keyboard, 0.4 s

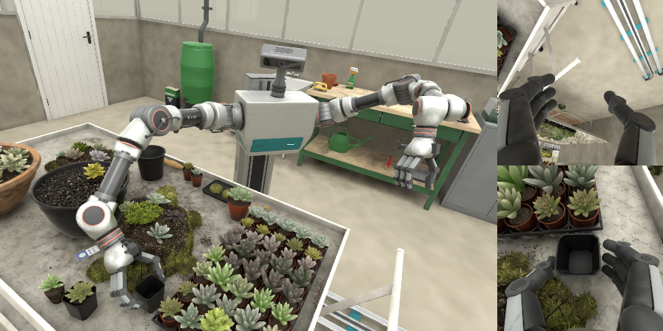R -199 655 457, 62 71 -35, -50 1 -87, 70, tips 0 -45 145, 23 43 146, 0 42 147, -23 43 146. L 579 425 727, 3 93 -36, 97 6 22, 76, tips 0 47 145, 23 -46 147, 0 -46 147, -23 -45 146. Base. Camera 703, 5 49 87, 100 -10 0

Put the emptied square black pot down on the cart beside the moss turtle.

R> r5 w1 z2 thumb 0 -2 0 index 0 1 0 middle 0 2 0 ring 0 2 0
